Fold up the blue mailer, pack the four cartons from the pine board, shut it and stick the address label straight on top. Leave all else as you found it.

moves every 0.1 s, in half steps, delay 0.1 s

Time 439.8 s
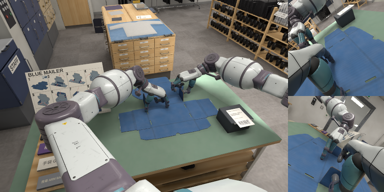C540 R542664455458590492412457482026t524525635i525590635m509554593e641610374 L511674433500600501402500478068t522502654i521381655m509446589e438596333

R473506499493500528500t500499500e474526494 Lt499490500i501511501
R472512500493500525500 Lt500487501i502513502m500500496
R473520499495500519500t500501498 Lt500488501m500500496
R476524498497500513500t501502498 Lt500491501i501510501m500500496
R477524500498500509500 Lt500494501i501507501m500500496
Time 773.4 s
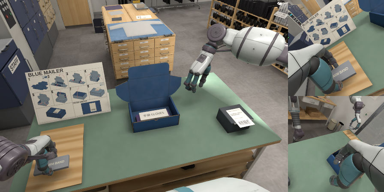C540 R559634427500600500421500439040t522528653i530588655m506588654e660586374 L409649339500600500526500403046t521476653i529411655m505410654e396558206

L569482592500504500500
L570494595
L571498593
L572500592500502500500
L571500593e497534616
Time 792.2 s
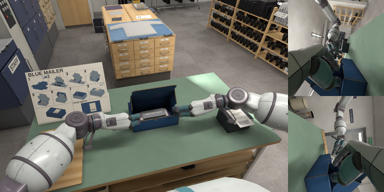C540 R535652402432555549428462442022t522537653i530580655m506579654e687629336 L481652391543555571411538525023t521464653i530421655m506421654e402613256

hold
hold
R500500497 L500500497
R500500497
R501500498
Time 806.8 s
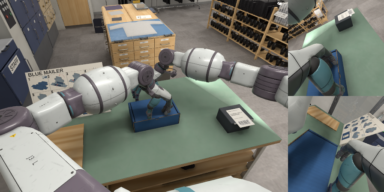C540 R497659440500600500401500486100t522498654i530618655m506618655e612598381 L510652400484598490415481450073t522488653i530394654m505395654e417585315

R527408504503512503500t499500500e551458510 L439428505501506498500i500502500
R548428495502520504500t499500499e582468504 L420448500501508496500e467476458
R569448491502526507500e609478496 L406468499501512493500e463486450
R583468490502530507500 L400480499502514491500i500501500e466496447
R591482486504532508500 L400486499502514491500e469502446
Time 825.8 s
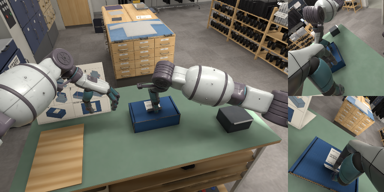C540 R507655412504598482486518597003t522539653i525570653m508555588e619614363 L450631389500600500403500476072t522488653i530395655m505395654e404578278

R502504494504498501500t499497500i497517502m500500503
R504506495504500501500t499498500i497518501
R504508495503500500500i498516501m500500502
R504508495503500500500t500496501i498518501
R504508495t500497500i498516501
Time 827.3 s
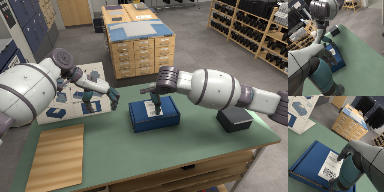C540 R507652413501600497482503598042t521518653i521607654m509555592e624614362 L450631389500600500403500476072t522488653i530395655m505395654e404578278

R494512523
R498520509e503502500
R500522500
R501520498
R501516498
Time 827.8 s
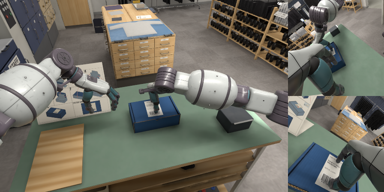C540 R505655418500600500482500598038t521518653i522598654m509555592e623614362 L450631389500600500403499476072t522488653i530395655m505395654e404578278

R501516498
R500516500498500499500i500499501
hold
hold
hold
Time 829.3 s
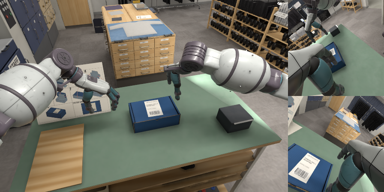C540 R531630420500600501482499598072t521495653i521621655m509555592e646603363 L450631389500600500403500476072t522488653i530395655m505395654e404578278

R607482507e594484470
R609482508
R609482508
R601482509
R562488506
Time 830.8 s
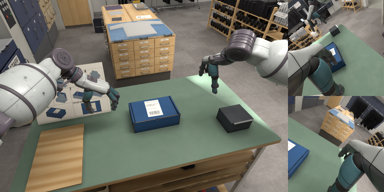C540 R568623423500600500482500598085t521486651i521629653m509555592e677598351 L450631389500600500403500476072t522488653i530395655m505395654e404578278

hold
hold
hold
hold
hold
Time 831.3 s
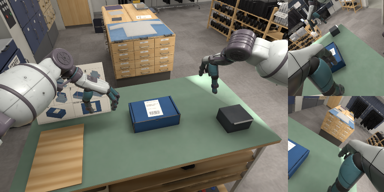C540 R568623423500600500482500598085t521486651i521629653m509555592e677598351 L450631389500600500403500476072t522488653i530395655m505395654e404578278

hold
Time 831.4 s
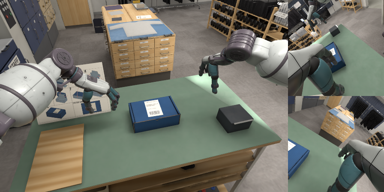C540 R568623423500600500482500598085t521486651i521629653m509555592e677598351 L450631389500600500403500476072t522488653i530395655m505395654e404578278

hold
hold
hold
hold
hold
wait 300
done
